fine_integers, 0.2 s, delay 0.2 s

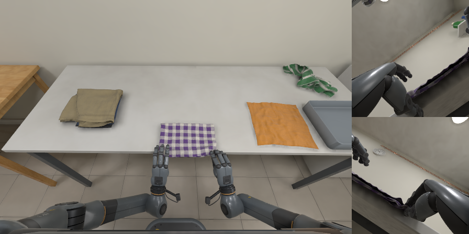R 425 -172 809, 97 20 -14, 14 3 99, 0, tips 16 35 125, 24 51 125, 6 52 126, -13 48 121. L 427 48 815, 100 -7 -7, -7 2 -100, 79, tips 17 1 124, 28 -95 125, 6 -95 125, -17 -92 120. Base. Head 0 52. Camera 126 0 1464, 62 0 -78, 0 -100 0
42529,-17171,80950,11978,14684,12739,14,1622,3496,12479,2380,5091,12506,560,5228,12646,-1264,4787,12082,42720,4777,81514,-12168,13193,-12131,7949,1663,88,12390,2802,-9543,12476,560,-9480,12474,-1661,-9167,12050,0,0,0,-7,9019

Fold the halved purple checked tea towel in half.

42534,-17171,80937,11983,14688,12737,0,1928,5869,11667,2288,3880,12033,560,4295,12176,-1267,4821,12109,42919,4849,82141,-12292,13308,-12052,6101,1675,-1061,12409,2664,-8547,12493,560,-8511,12476,-1633,-8369,12104,2,0,-1,-27,9015
